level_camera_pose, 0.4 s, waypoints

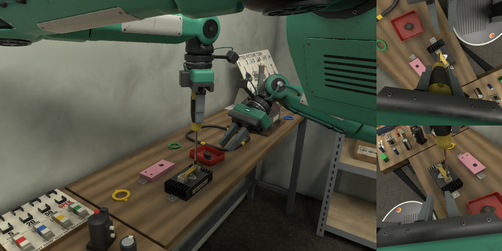R 105 312 677, -65 64 -41, -53 1 85, 24. L 22 222 657, -2 100 -1, 20 0 -98, 31. Camera 414, 0 35 94, 100 0 0
R526578419435564459447501585024 L506555414498600499520500402031

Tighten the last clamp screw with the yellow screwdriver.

L505554414498600499491499400000
